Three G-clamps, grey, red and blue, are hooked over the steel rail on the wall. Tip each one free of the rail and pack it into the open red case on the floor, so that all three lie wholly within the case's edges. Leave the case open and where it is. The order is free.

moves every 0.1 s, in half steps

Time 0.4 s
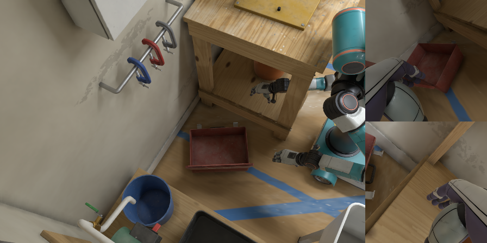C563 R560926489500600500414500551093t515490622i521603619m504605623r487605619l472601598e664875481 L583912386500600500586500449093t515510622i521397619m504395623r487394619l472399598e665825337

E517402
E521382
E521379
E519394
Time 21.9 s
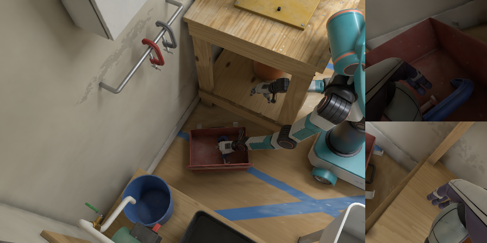C563 R560926489500600500414500551093t515490622i521603619m504605623r487605619l472601598e664885481 L503983435494597523600506502059t514497621i524422623m506425623r491469575l482469565e585880403

L490428506502500500500t501511498i500489500m500488500r500500503l500499505e537510429
L486412505504498502500t501499501i500491499m500490500r500500502e527502427
L482400505506498502500t501491503i500496500e522498433
L482394505506498502500t500489503e514496443
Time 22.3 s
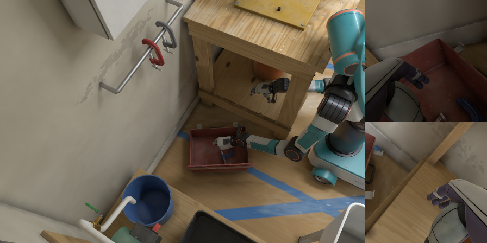C563 R560926489500600500414500551093t515490622i521603619m504605623r487605619l472601598e664885481 L501964436493597525600506504075t515501621i524410623m506412623r491469578l482468570e592881388

L480394505506498502500i500501500
L478392505506498502500
L478392503506498502500
L478392503508498504500
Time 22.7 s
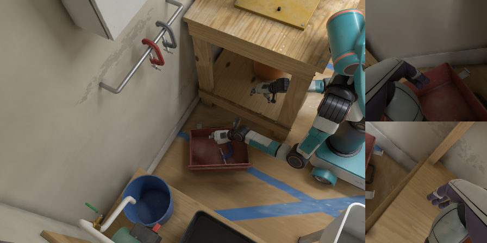C563 R560926489500600500414500551093t515490622i521603619m504605623r487605619l472601598e664885481 L496940437491595529600507506068t515494622i524411623m506411623r491469578l482468570e592880379

L478394503508498504500
L480394501508496502500
L478394501510496504500e479486479
L478394499510496504500
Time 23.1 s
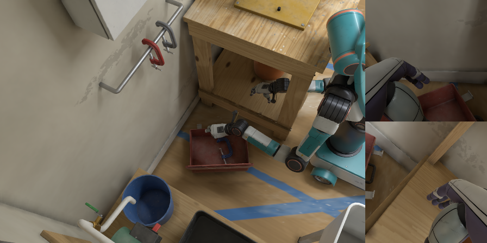C563 R560926489500600500414500551093t515490622i521603619m504605623r487605619l472601598e664885481 L491916437488593535599509509068t515494622i524411623m506411623r491469578l482468570e589877374

L478394497512494504500
L478394497514494505500
L478394497516494505500
L478396495516492505500
